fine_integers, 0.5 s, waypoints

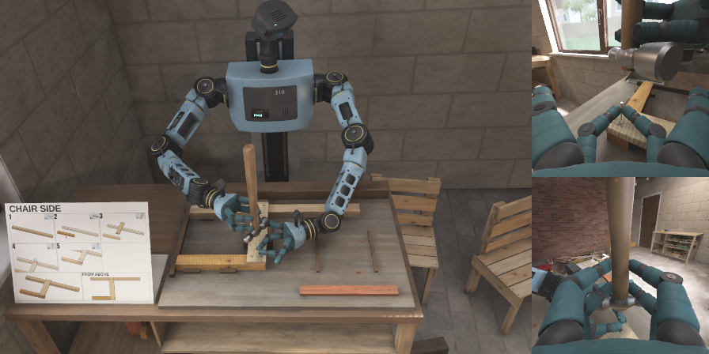R 672 -39 202, 60 80 0, 80 -60 0, 16, tips 19 -16 130, 19 16 131, -19 17 131, -19 -17 130. L 679 -22 104, 43 -90 1, -90 -43 0, 112, tips 19 91 116, 19 -91 117, -19 -6 131, -19 10 131. Base. Camera 1608 74 1083, -79 -6 -61, -3 100 -6
67209,-3923,20226,-16672,-8348,-16694,1596,1871,-1609,13006,1857,1607,13057,-1857,1679,13051,-1857,-1716,13027,67918,-2178,10350,15149,-9567,15346,11170,1895,9060,11641,1857,-9056,11663,-1857,-602,13121,-1857,977,13061,0,0,0

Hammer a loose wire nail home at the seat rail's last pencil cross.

67181,-3922,20324,-16668,-8343,-16697,136,1885,876,11714,1957,-2095,10757,-1757,-1925,10847,-1757,2079,10528,67935,-2166,9674,15268,-9524,15416,11170,1889,9058,11642,1857,-9001,11632,-1857,-439,13066,-1857,787,13006,2,1,-1
